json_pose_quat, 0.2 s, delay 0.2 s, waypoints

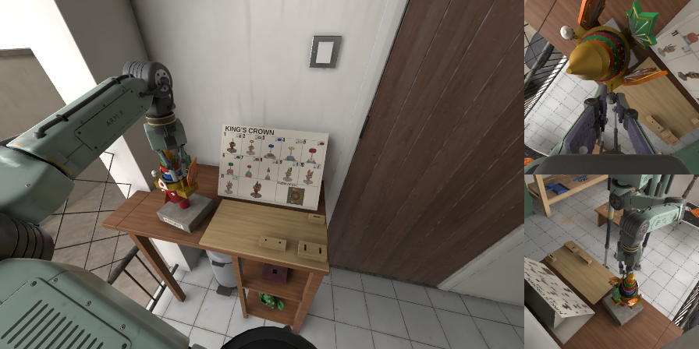R 656 289 240, -1 2 -100, 58 -81 -2, 14. Camera 242 7 568, 79 7 -61, 8 -100 0
{"arm": {"position": [0.656, 0.289, 0.240], "rotation": [0.010, -0.952, -0.306, 0.003], "gripper": 0.014}}

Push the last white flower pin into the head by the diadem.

{"arm": {"position": [0.656, 0.289, 0.237], "gripper": 0.007}}
